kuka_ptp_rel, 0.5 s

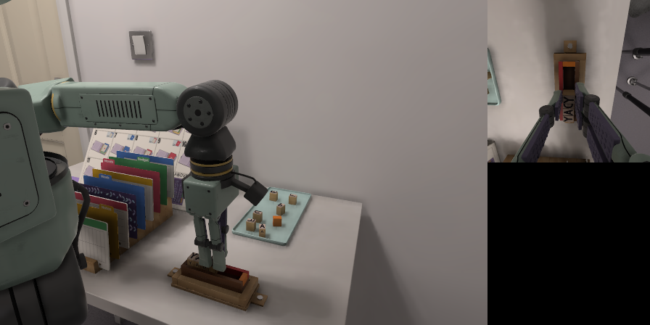R joints -64 104 68 143 67 91 6, 498 -53 73, 5 0 -100, -100 -3 -5, 20. Torso joints 557. Base. Camera 116 -279 387, 86 40 -33, 42 -91 0

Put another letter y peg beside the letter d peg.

PTP_REL {A1 -0.15, A2 -0.49, A3 1.37, A4 0.57, A5 1.37, A6 -0.57, A7 -0.04}
GRIP(16.8)
